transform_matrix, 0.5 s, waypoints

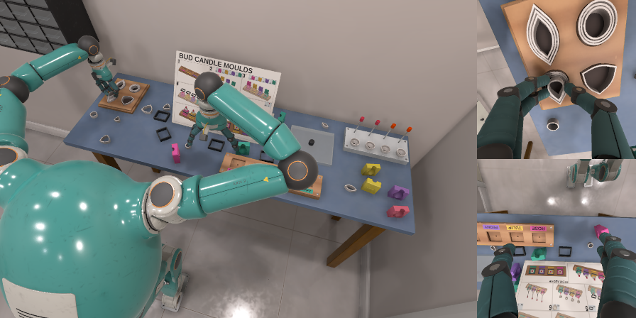R 332 -280 211, 0 0 -100, 0 100 0, 126, tips 0 -75 146, 12 74 147, -12 74 147. L 630 265 43, 1 -1 -100, -33 -94 0, 21, tips 0 20 146, 12 -18 147, -12 -17 146. Base. Camera -185 -442 929, 55 8 -83, 19 -98 3
right matrix: -1.000 0.000 0.002 0.332 0.000 1.000 0.000 -0.280 -0.002 0.000 -1.000 0.211; gripper: 0.126; thumb: 0.000 -0.075 0.146; index: 0.012 0.074 0.147; middle: -0.012 0.074 0.147
left matrix: 0.944 -0.331 0.012 0.630 -0.331 -0.944 -0.007 0.265 0.013 0.003 -1.000 0.043; gripper: 0.021; thumb: 0.000 0.020 0.146; index: 0.012 -0.018 0.147; middle: -0.012 -0.017 0.146
base: 0.000 0.000 0.000

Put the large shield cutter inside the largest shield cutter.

right matrix: -1.000 0.000 0.001 0.332 0.000 1.000 0.000 -0.279 -0.001 0.000 -1.000 0.211
left matrix: 0.941 -0.339 0.011 0.629 -0.339 -0.941 -0.007 0.259 0.013 0.003 -1.000 0.060; gripper: 0.057; thumb: 0.000 0.038 0.146; index: 0.012 -0.038 0.147; middle: -0.012 -0.037 0.146
